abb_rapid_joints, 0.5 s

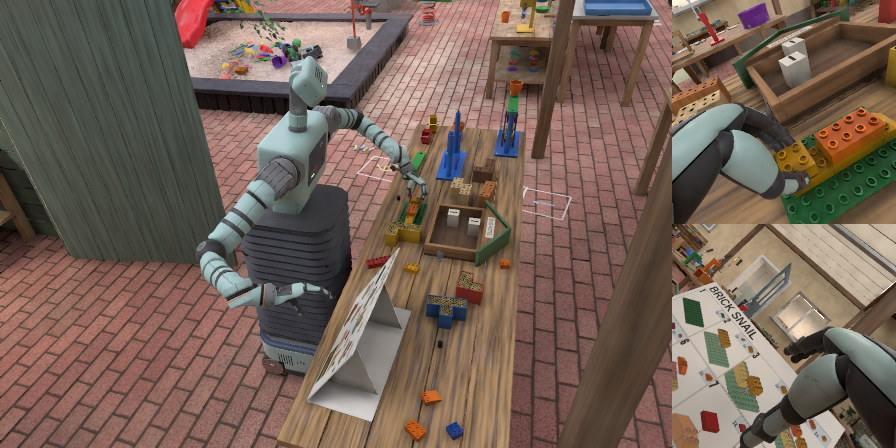R joints -30 53 58 91 151 -78 -43, 298 -600 1003, 57 23 -79, 73 29 61, 81, tips 13 -10 103, 18 89 104, 3 90 105. L joints 9 69 -27 117 62 -40 57, 422 270 787, -2 -43 -90, -100 6 0, 26, tips 13 -19 104, 20 -58 105, 6 -58 105. Torso joints 224. Base. Camera 694 -1442 1946, -28 75 -59, 95 30 -7
T_ROB_R: MoveAbsJ [-29.7,53.3,58.1,91.4,151.0,-78.1,-42.7], vmax, fine, tool0;
T_ROB_R: g_MoveTo 80.6;
T_ROB_R: Set_thumb [12.6,-10.4,103.3];
T_ROB_R: Set_index [17.8,89.0,104.3];
T_ROB_R: Set_middle [3.4,89.7,105.3];
T_ROB_L: MoveAbsJ [9.3,69.0,-27.1,116.8,62.2,-39.6,57.2], vmax, fine, tool0;
T_ROB_L: g_MoveTo 26.1;
T_ROB_L: Set_thumb [13.4,-19.3,104.3];
T_ROB_L: Set_index [19.9,-58.2,104.9];
T_ROB_L: Set_middle [5.6,-57.9,105.0];
Set_torso [224.4];
Set_base [0.0,0.0,0.0];

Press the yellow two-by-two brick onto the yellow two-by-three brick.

T_ROB_R: MoveAbsJ [-29.7,53.4,58.0,91.4,150.8,-77.9,-42.7], vmax, fine, tool0;
T_ROB_R: Set_thumb [12.6,-10.3,103.3];
T_ROB_L: MoveAbsJ [9.5,67.3,-28.2,115.2,61.1,-39.2,56.4], vmax, fine, tool0;
T_ROB_L: g_MoveTo 11.0;
T_ROB_L: Set_thumb [15.5,-42.3,97.3];
T_ROB_L: Set_index [18.7,-48.1,102.2];
T_ROB_L: Set_middle [5.3,-46.6,101.2];
Set_base [0.1,-0.2,0.0];
